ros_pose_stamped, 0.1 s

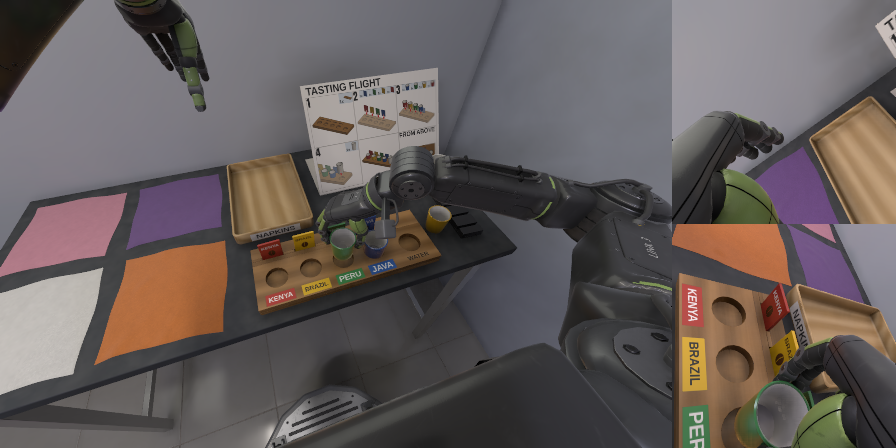R 408 -141 101, 0 0 -100, 58 81 -1, 49, tips 15 14 125, 24 77 126, 7 78 125, -10 43 56, -22 41 51. L 588 51 372, 0 0 -100, -100 0 0, 96, tips 15 12 123, 21 -106 124, 4 -106 125, -13 -107 122, -28 -104 102. Base. Head -18 50. Camera 97 -25 551, 61 -20 -77, -31 -95 0
right_pose: {position: {x: 0.4077, y: -0.1412, z: 0.1011}, orientation: {x: -0.305, y: -0.952, z: 0.003, w: 0.001}}
right_gripper: {position: 0.0488}
right_thumb: {thumb_x: 0.0147, thumb_y: 0.0139, thumb_z: 0.1246}
right_index: {index_x: 0.0239, index_y: 0.0774, index_z: 0.1256}
right_middle: {middle_x: 0.0066, middle_y: 0.0779, middle_z: 0.1254}
right_ring: {ring_x: -0.0098, ring_y: 0.0430, ring_z: 0.0558}
right_little: {little_x: -0.0217, little_y: 0.0415, little_z: 0.0507}
left_pose: {position: {x: 0.5880, y: 0.0510, z: 0.3720}, orientation: {x: -0.707, y: 0.707, z: 0.001, w: 0.000}}
left_gripper: {position: 0.0960}
left_thumb: {thumb_x: 0.0151, thumb_y: 0.0120, thumb_z: 0.1231}
left_index: {index_x: 0.0211, index_y: -0.1056, index_z: 0.1242}
left_middle: {middle_x: 0.0040, middle_y: -0.1062, middle_z: 0.1253}
left_ring: {ring_x: -0.0125, ring_y: -0.1069, ring_z: 0.1215}
left_little: {little_x: -0.0281, little_y: -0.1044, little_z: 0.1022}
base: {forward: 0.0000, left: 0.0000, turn_left: 0.000}
head: {pan: -0.314, tilt: 0.871}

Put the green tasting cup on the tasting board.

right_pose: {position: {x: 0.4078, y: -0.1418, z: 0.0992}, orientation: {x: -0.305, y: -0.952, z: 0.002, w: 0.000}}
right_gripper: {position: 0.0341}
right_thumb: {thumb_x: 0.0153, thumb_y: 0.0260, thumb_z: 0.1234}
right_index: {index_x: 0.0236, index_y: 0.0718, index_z: 0.1252}
right_middle: {middle_x: 0.0066, middle_y: 0.0721, middle_z: 0.1242}
right_ring: {ring_x: -0.0099, ring_y: 0.0432, ring_z: 0.0556}
right_little: {little_x: -0.0210, little_y: 0.0407, little_z: 0.0515}
left_pose: {position: {x: 0.5879, y: 0.0513, z: 0.3719}, orientation: {x: -0.707, y: 0.707, z: 0.001, w: 0.000}}
base: {forward: 0.0000, left: 0.0001, turn_left: 0.000}
